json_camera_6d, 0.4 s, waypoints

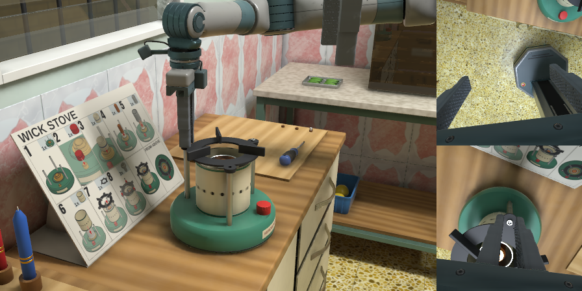R -70 -13 1096, 0 93 38, 20 -37 91, 19. L 170 -144 709, 0 92 38, 6 -38 92, 128. Base. Camera 1455, 0 -92 -38
{"right": {"position": [-0.070, -0.013, 1.096], "rotation": [-0.980, -0.078, 0.183, 0.199, -0.372, 0.907], "gripper": 0.019}, "left": {"position": [0.170, -0.144, 0.709], "rotation": [-0.998, -0.021, 0.055, 0.059, -0.380, 0.923], "gripper": 0.128}, "base": [0.000, 0.000, 0.000]}

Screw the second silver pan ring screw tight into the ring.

{"right": {"position": [-0.072, -0.012, 1.096], "rotation": [-0.605, 0.302, -0.737, -0.796, -0.230, 0.560], "gripper": 0.019}, "left": {"position": [0.170, -0.143, 0.709], "rotation": [-0.998, -0.021, 0.055, 0.059, -0.379, 0.923], "gripper": 0.128}, "base": [0.000, 0.000, 0.000]}
